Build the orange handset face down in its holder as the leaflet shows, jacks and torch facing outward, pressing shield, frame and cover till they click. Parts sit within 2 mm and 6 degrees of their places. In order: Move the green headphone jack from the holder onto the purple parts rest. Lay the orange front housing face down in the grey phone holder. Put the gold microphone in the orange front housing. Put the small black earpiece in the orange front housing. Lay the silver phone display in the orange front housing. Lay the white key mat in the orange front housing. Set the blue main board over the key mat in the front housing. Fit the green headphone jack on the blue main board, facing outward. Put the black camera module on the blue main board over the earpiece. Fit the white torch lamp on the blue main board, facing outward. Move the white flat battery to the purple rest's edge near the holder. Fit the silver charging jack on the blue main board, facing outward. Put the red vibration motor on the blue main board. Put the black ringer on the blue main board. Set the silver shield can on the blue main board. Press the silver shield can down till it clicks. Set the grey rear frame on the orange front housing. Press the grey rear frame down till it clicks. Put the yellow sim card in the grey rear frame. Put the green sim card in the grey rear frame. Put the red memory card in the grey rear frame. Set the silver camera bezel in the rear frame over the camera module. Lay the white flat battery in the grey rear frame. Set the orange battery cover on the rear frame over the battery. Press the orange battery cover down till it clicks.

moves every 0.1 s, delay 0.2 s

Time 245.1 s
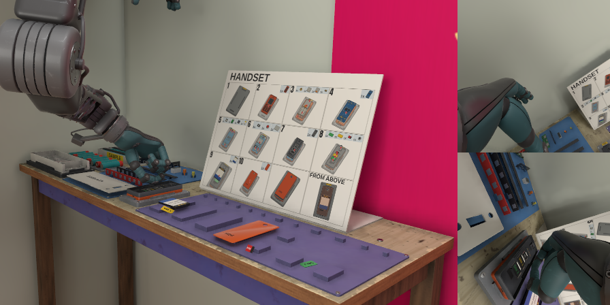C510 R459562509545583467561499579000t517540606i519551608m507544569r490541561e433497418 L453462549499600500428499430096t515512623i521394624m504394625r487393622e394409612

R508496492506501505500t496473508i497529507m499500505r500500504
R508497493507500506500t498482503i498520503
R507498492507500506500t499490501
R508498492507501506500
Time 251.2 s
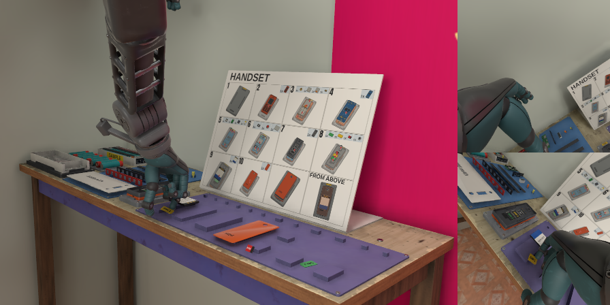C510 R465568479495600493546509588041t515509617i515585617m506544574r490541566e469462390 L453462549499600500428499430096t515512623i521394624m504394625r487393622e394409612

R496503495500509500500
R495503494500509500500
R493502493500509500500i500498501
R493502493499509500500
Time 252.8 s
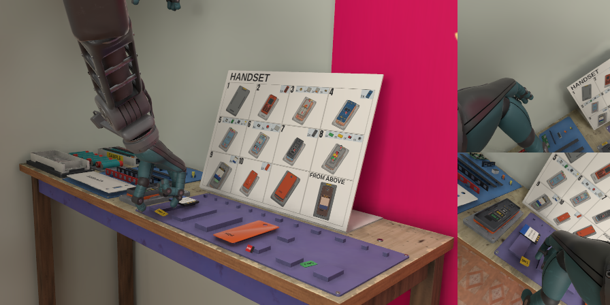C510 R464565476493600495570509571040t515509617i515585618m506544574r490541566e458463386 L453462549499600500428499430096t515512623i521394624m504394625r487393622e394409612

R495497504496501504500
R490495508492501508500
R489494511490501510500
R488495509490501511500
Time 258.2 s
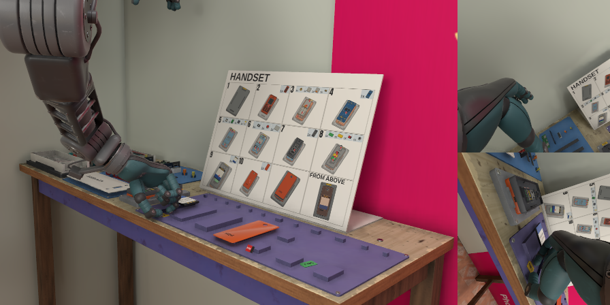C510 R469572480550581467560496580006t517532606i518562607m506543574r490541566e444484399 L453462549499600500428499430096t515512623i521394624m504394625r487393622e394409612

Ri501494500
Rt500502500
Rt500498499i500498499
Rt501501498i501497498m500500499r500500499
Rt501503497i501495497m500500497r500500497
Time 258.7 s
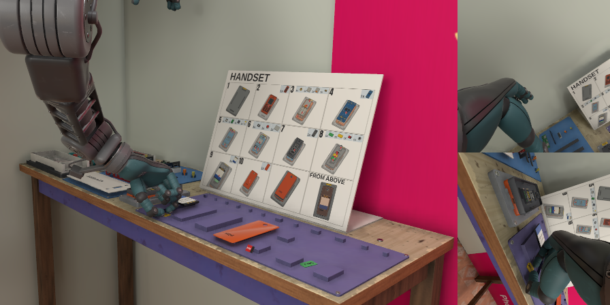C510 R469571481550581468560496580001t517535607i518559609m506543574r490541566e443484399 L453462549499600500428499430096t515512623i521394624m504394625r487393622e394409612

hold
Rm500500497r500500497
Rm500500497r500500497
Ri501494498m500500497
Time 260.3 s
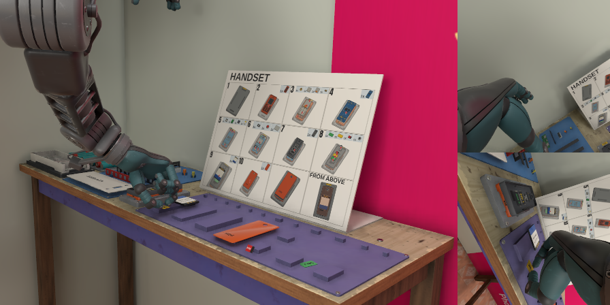C510 R469567480549580467560496580002t518534606i519558608m506544567r490542559e444482398 L453462549499600500428499430096t515512623i521394624m504394625r487393622e394409612

R488488540500505500500t499501500m500500501r500499501
R485491546500506500500
R484496549500506500500
R485499548500506500500e480525545
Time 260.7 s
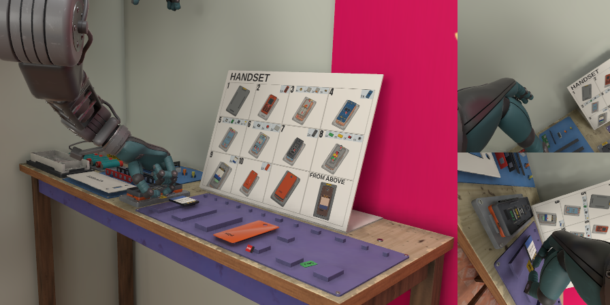C510 R466563489548580465563496577002t518534606i519558608m506544567r490542560e438488403 L453462549499600500428499430096t515512623i521394624m504394625r487393622e394409612

R488503540500505500500
R492506529500504500500t501502499i500498500
R495506515t501504500i500497501m500500506r500499506
Ri500497501
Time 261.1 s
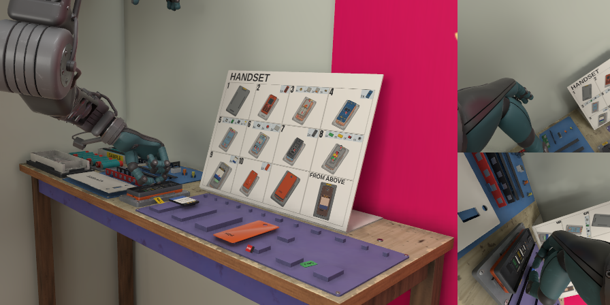C510 R460563508545580461570496572000t517535606i519555607m506544568r490541560e429498421 L453462549499600500429499430096t515512623i521394624m504394625r487393622e394409612

Rt500504501i500497501
Rt499503500i500498500
Rt499504500
Rt500500499i500498499
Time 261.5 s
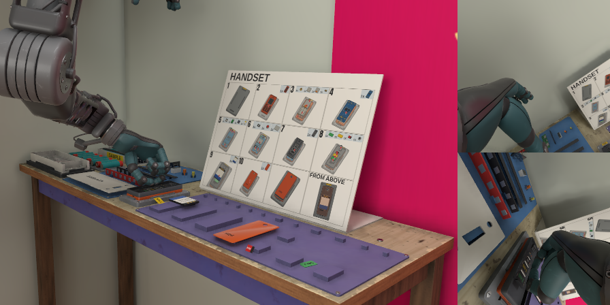C510 R458564512544580460571496570000t518539606i519552608m506544574r490540566e428500426 L453462549499600500428499430096t515512623i521394624m504394625r487393622e394409612

Rt501502499i501496498m500500499r500500498
R501500499501500501500m500500498
R504497492506500506500t500500499i500500499
R508495483513500512500t500495501i499507500m500500501r500500501
R512499475518500517500t500493500i499510500
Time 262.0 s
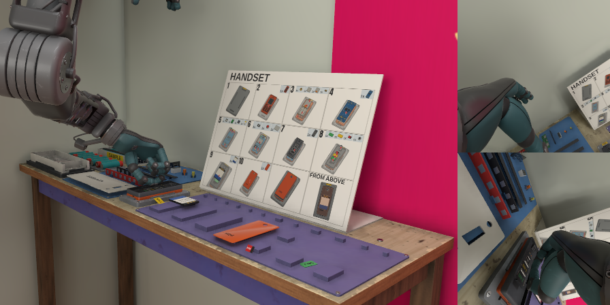C510 R458564512543581461571496570000t518540606i519551608m507544573r490540565e428500425 L453462549499600500428499430096t515512623i521394624m504394625r487393622e394409612

R513504474520501519500t500493501i499509500
R512509478518501517500t500496500r500500501
R509511483514500513500
R505508491508500507500
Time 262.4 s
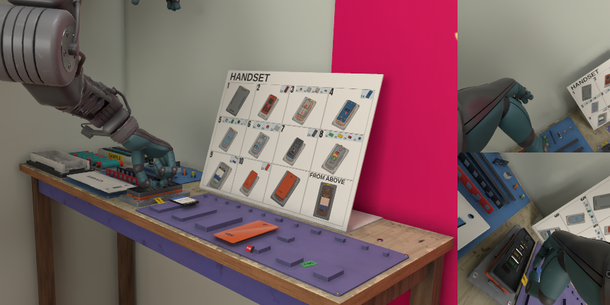C510 R462564504524595480572496570003t518533607i518560608m507544574r490540565e435492408 L453462549499600500428499430096t515512623i521394624m504394625r487393622e394409612

R501503497
hold
hold
R497506502499501500500
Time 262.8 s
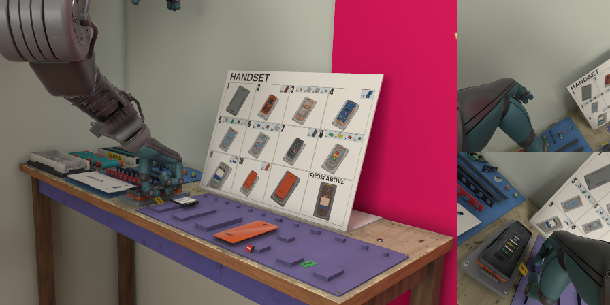C510 R464568500512599493572496569006t518532607i518562608m507544574r490540566e441486401 L453462549499600500428499430096t515512623i521394624m504394625r487393622e394409612

R495511505499502501500
R495511505
R499507502
hold
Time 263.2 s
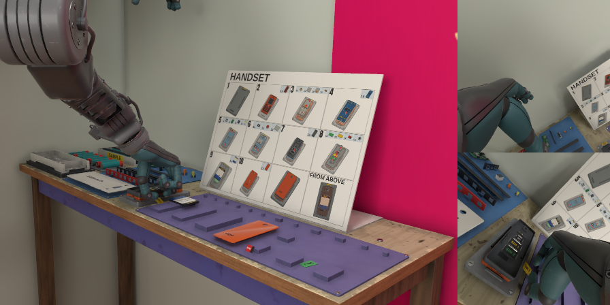C510 R462570501511599492573497568006t518532607i518562608m507544574r490540566e439487403 L453462549499600500428499430096t515512623i521394624m504394625r487393622e394409612

hold
hold
hold
Rt500505500i500495500
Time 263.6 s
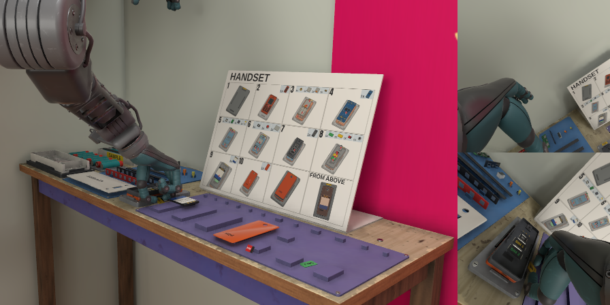C510 R462572502511599492574497568006t518532607i518562608m507544574r490540566e439488404 L453462549499600500428499430096t515512623i521394624m504394625r487393622e394409612

hold
R500501500i501495500
R500501500t500499499i500499499
Rt500501498i500498498m500500498r500501498
Ri500498498m500500497r500500497
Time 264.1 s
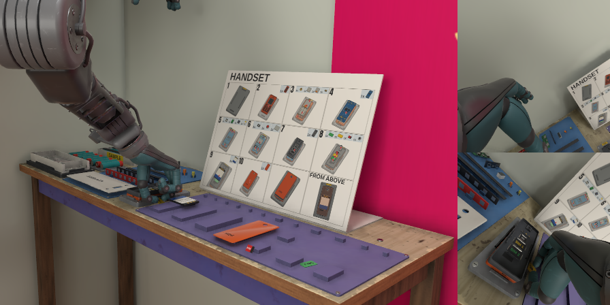C510 R462572502511599492574497568002t517534607i518559609m507544574r490540566e439488404 L453462549499600500428499430096t515512623i521394624m504394625r487393622e394409612

Rm500500497r500500497
Rt501502499m500500497r500500497
hold
R500498500m500500498r500501498
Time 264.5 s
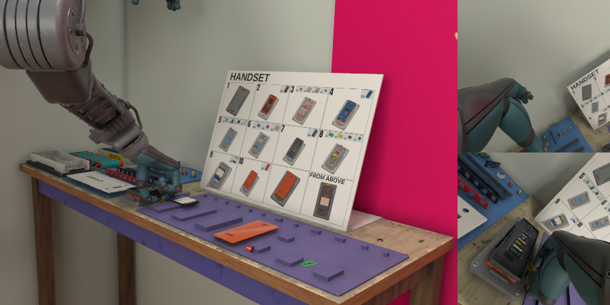C510 R462572502511599492574497568003t517534606i518559607m507544571r490540563e439488404 L453462549499600500428499430096t515512623i521394624m504394625r487393622e394409612

R500496500
R500492500e504498498
R500489500e504497497
R500486500e503497496
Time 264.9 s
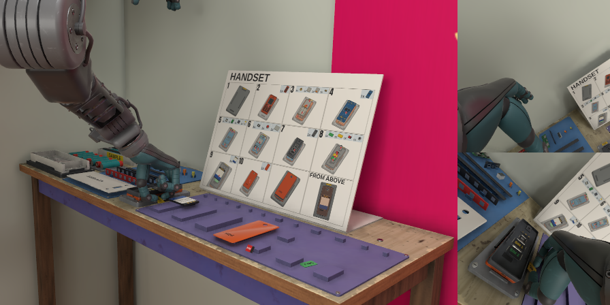C510 R462571502511599492574497568003t518533606i518559607m507544568r490541561e439488404 L453462549499600500428499430096t515512623i521394624m504394625r487393622e394409612

R500486500e502497496
R500490500
hold
hold
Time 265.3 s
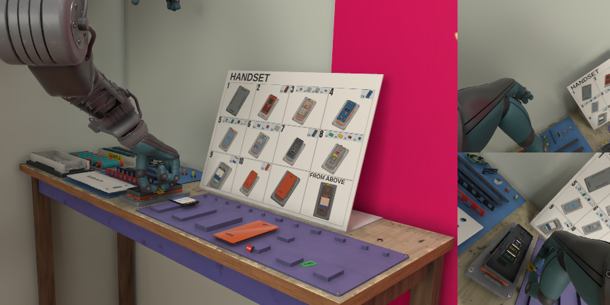C510 R462565502511599492574497568003t518533606i518559607m507544568r490541561e440487402 L453462549499600500428499430096t515512623i521394624m504394625r487393622e394409612

hold
R498497506497500497500
R495495511494499494500
R492496516491499492500
R492498516490499491500
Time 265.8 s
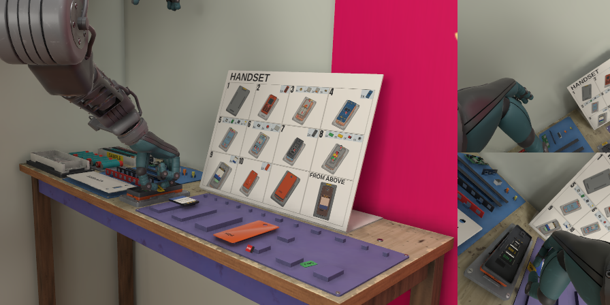C510 R462564502513599490573497568003t518533606i518559607m507544568r490541561e440487403 L453462548499600500428499430096t515512623i521394624m504394625r487393622e394409612

R492500518489499491500
R492502518490499491500
R493504515491499493500
R495506510493499495500
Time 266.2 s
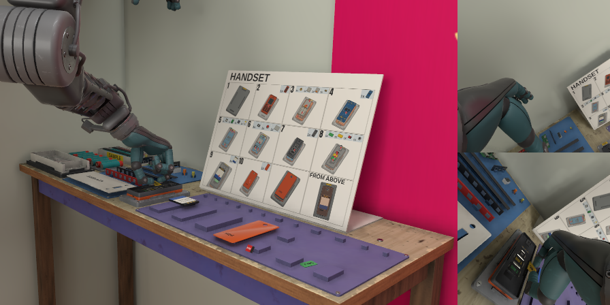C510 R459563508525594478572497569003t518533606i518559607m507544568r490541561e433494413 L453462549499600500428499430096t515512623i521394624m504394625r487393622e394409612

R498504505
R499502502499500499500
R500500500
hold
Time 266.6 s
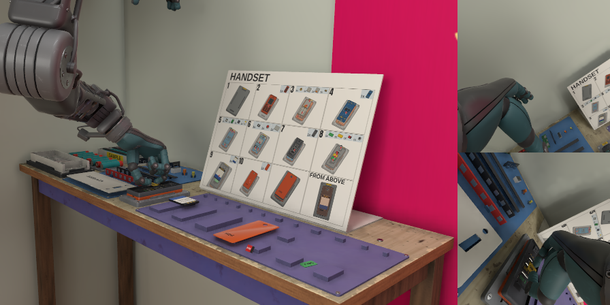C510 R457565513532589469571499570003t518533606i518559607m507544568r490541561e430499421 L453462549499600500429499430096t515512623i521394624m504394625r487393622e394409612

hold
R500502499501500501500
R500504500501501502500
R501505500
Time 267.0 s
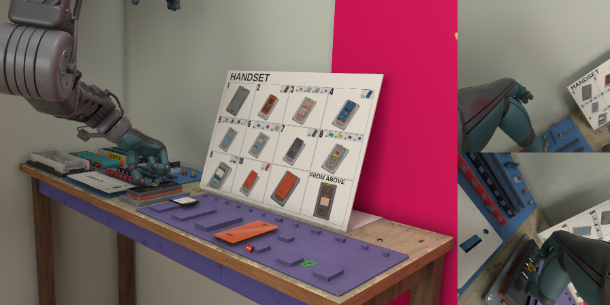C510 R457565513532589469572498570003t518533606i518559607m507544568r490541561e430499421 L453462549499600500428499430096t515512623i521394624m504394625r487393622e394409612

hold
R500502500
hold
hold
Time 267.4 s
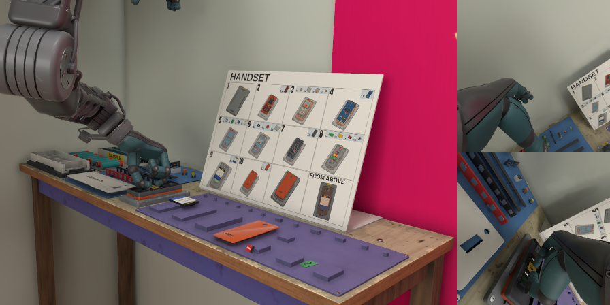C510 R457566513531590469572499569003t518533606i518559607m507544568r490541561e430499421 L453462549499600500428499430096t515512623i521394624m504394625r487393622e394409612

hold
Rt500502499
Rt500501500i500499500
Rt500499500i500501500
Rt500498500i500502500
hold
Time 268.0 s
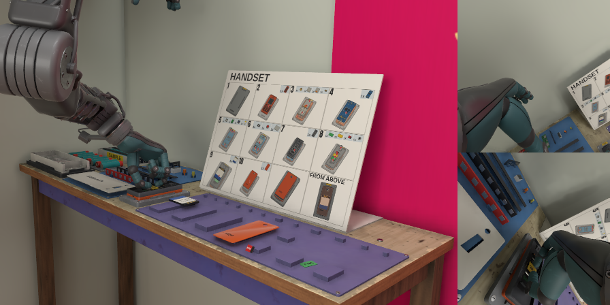C510 R457567513531590469572499569003t518533606i518559608m507544568r490541561e430499422 L453462549499600500428499430096t515512623i521394624m504394625r487393622e394409612

Rt500499500i500502500m500500503r500499502
Rm500500504r500499504
R500497500m500500504r500499504
R500494499m500500503r500500503
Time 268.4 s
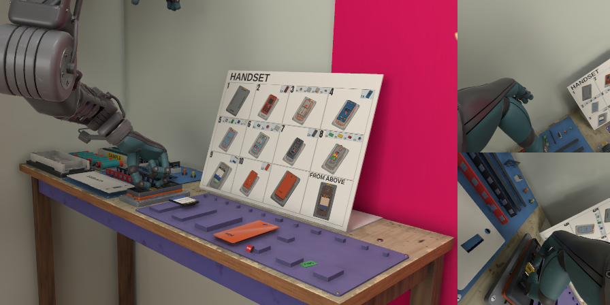C510 R457567513531590469572499569005t518532606i518561607m507544570r490541562e430499422 L453462549499600500428499430096t515512623i521394624m504394625r487393622e394409612

R503489497
R505486495
R504490496
R501496498
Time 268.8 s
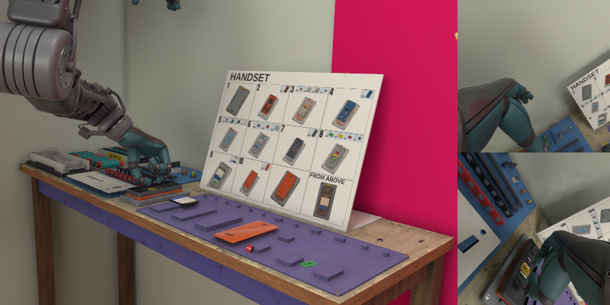C510 R458563512531590470572499569006t518532606i518562608m507543574r490540565e430498420 L453462549499600500428499430096t515512623i521394624m504394625r487393622e394409612

hold
hold
R511495486503500504500t499494500i499506500e514491481
R523490471506500508500t498484503i497518502
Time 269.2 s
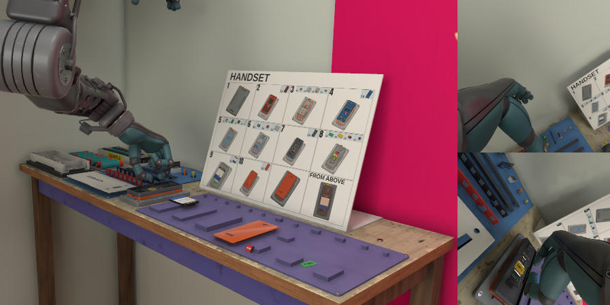C510 R459562511531590469572499569006t518532606i518562608m507543574r490540566e430498419 L453462549499600500428499430096t515512623i521394624m504394625r487393622e394409612

R534488456507501510500t496478511i497522511
R535491453507501510500i498517510
R536494452506501509500t497491506
R537496451506501508500e541450459
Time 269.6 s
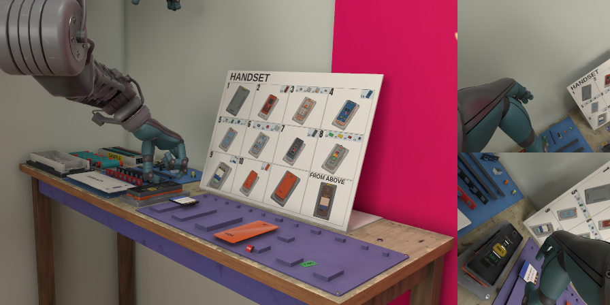C510 R468558499520595476572502569033t515514614i515581615m507544574r490540566e438490407 L453462549499600500428499430096t515512623i521394624m504394625r487393622e394409612

R537498451505501507500e543445465
R537499452505500507500t502500500e540443472
R537500452505500506500e535443479
R535501453504501506500e528448485
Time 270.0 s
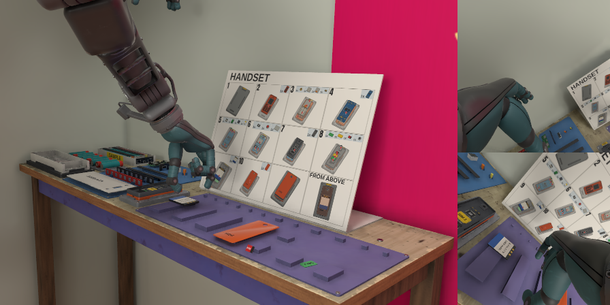C510 R483557479509598484572505569041t513509617i515586618m507544574r490540566e455470389 L453462549499600500428499430096t515512623i521394624m504394625r487393622e394409612

R527501463503501505500e518462492
R519501475502500503500e500480493
R514502480501500502500e471501491
R513502480501500502500e450515491
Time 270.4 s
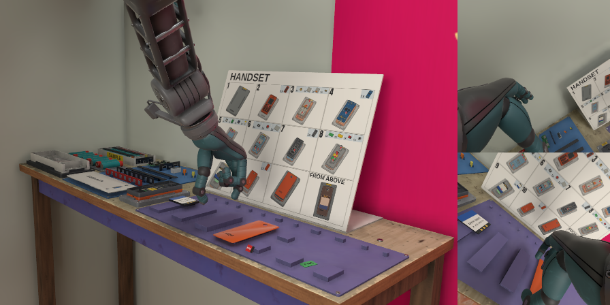C510 R495558463500599490572507569041t515509617i515586618m507544574r490540566e467449383 L453462549499600500428499430096t515512623i521394624m504394625r487393622e394409612

R515502477501501502500e451516494
R522502470502500502500e462512498
R528503462502500503500e475506499
R532504456502500503500e489502500
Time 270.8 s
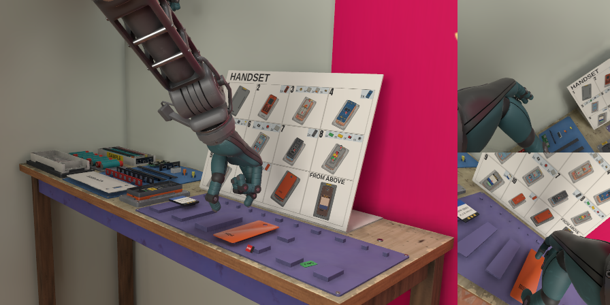C510 R501558454497600492572508569041t515509617i515586618m507544574r490540566e452452379 L453462549499600500428499430096t515512623i521394624m504394625r487393622e394409612

R534505454502500503500e503499500
R535508453e513497500
R534510453e512503502
R529511461500501499500e500517507
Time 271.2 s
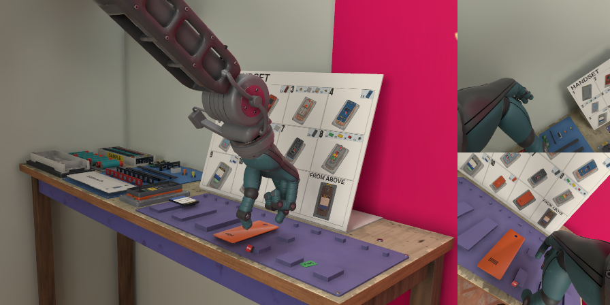C510 R515560436493600495571509569041t515509617i515586618m507544574r490540566e447452379 L453462549499600500428499430096t515512623i521394624m504394625r487393622e394409612

R521512471e490528511
R510510484500500500500e491522509
R504504494
R501500499
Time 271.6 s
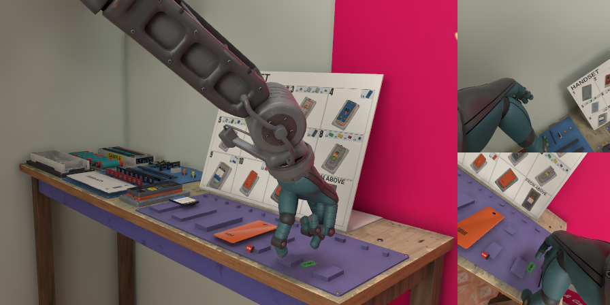C510 R526565422493600495572508569041t515509617i515586618m507544574r490540566e448458381 L453462549499600500429499430096t515512623i521394624m504394625r487393622e394409612

hold
hold
R500505502
R500510505
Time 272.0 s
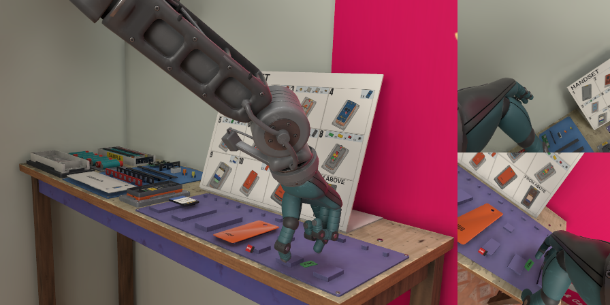C510 R527566421493600495572509569041t515509617i515586618m507544574r490540566e447460382 L453462549499600500428499430096t515512623i521394624m504394625r487393622e394409612

R499511505
R499509503
R498505498
R496502496
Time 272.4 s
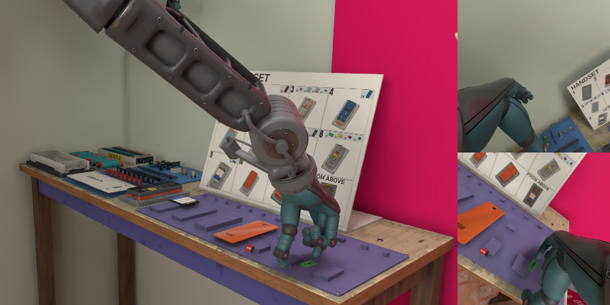C510 R526569422493600495572509569041t515509617i515586618m507544574r490540566e448463384 L453462549499600500428499430096t515512623i521394624m504394625r487393622e394409612

R492502493
R490502491
R489502489i500497500
R488502489e487502500
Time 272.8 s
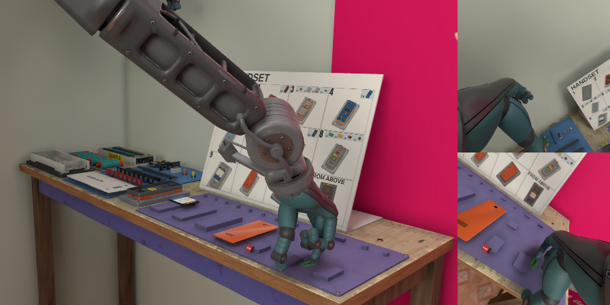C510 R525569421494600495572508569042t515509617i515588618m507544574r490540566e446463384 L453462549499600500428499430096t515512623i521394624m504394625r487393622e394409612

R487502489i500496500e484504501
R487502489i500496500e484505502
R489502490i500496500e486505503
R491502492i500496500e488505503
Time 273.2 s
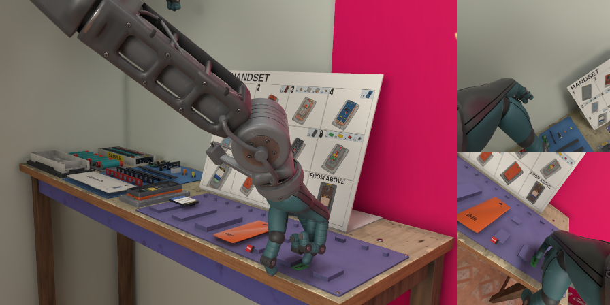C510 R521570417494600495572508569041t515509617i515587618m507544574r490540566e441464384 L453462549499600500428499430096t515512623i521394624m504394625r487393622e394409612

R494502495e492503502
R496502497
hold
hold
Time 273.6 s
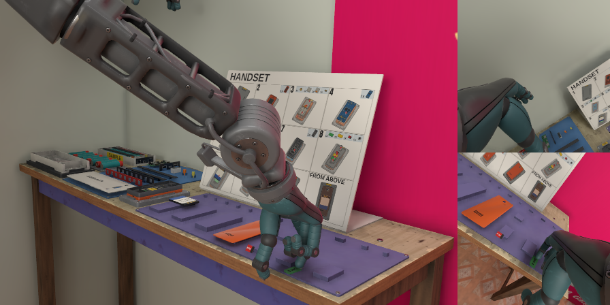C510 R519570415494600495572508569041t515509617i514585617m507544574r490540566e436466385 L453462549499600500428499430096t515512623i521394624m504394625r487393622e394409612

R496502497499498501500i501497501
R494502495500496501500e494505503
R492502494500495501500e491508505
R492502495500496501500e492507505
R495502496499497501500i501496500e496503503
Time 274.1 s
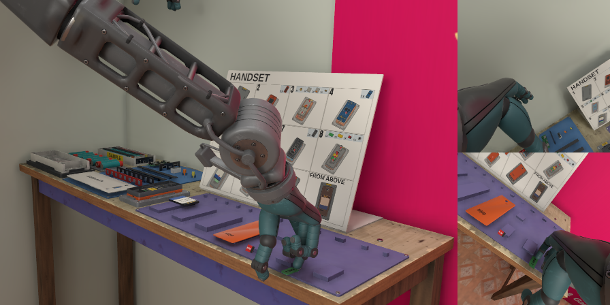C510 R518570414494600495569508572041t515509617i515586618m507544574r490540566e435466385 L454462549499600500428499430096t515512623i521394624m504394625r487393622e394409612

R497502498
R499500500
R499498501e497502501
Ri500499500e497503502
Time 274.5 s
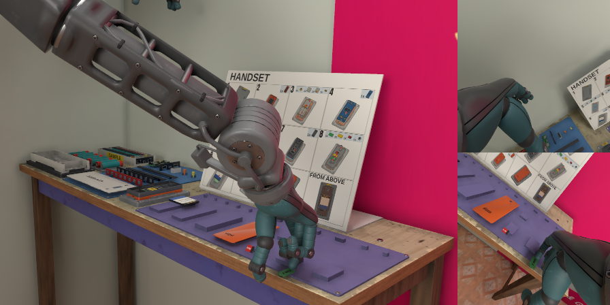C510 R517570413494600495567508574040t515509617i515584618m507544574r490540566e433469387 L453462549499600500429499430096t515512623i521394624m504394625r487393622e394409612

R501498500i500502500
R501499500i500503500
hold
R500500501500501500500t500502497i500497493
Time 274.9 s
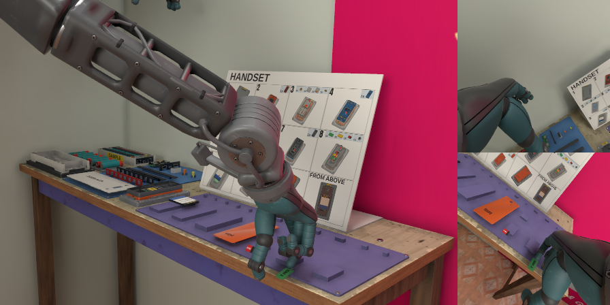C510 R517569413493600494567509574039t515509617i516583618m507544574r490540566e432469387 L453462549499600500428499430096t515512623i521394624m504394625r487393622e394409612

R500497501500504500500t501512490i501489490e495501501
R500494500499508499500i501489491e489503503
R500495501499513499500t501509493i501491496e481510510
R501497501498518499500t501506498i501490499e476518518
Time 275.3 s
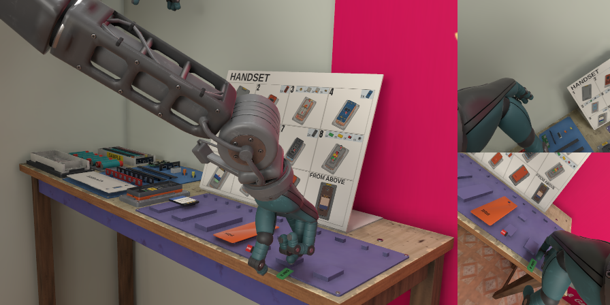C510 R517568413493600494569509571028t516516611i516576610m507544574r490540566e431469387 L453462549499600500428499430096t515512623i521394624m504394625r487393622e394409612

R501499502497522500500t501509499i501490500
R501500501496524499500t501508500i501495500e477520523
R501500500496526499500t501506500i501496500
R500502502496527499500t500496499i500498499e479525532
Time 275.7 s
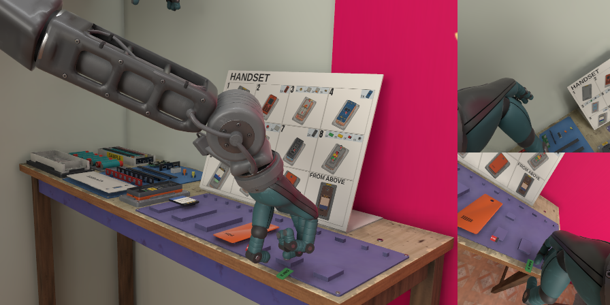C510 R517567414492599493586510550013t517526607i518564608m507544574r490540566e423475393 L453462549499600500429499430096t515512623i521394624m504394625r487393622e394409612

R500502502496526499500t499496499i500497499m500500498r500500498e484523532
R501501501495526498500t500501500i500499500m499500501r500500501e488520529
R501501502495526498500t501503501r500500501e492517526
R501501502495526498500t501504500e496515523
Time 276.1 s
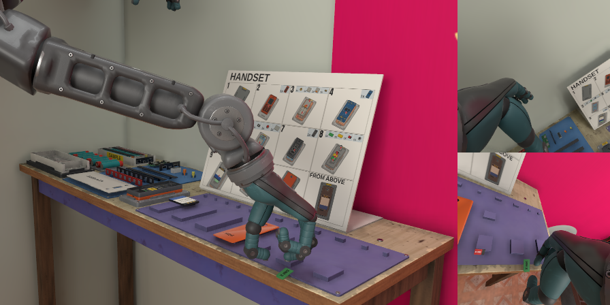C510 R518567413491599491598510514012t517526606i518562607m507544573r490540565e415484405 L453462549499600500428499430096t515512623i521394624m504394625r487393622e394409612

R501502501495526498500t500500499i500499500e500514522
R502502501495526498500t500501499i500498499m500500498r500500498e503513519
R502502502495526498500i500499500m501500500r500500499e506511516
R502501502495525498500t500502500i500499499m500500498r500500498e509510513
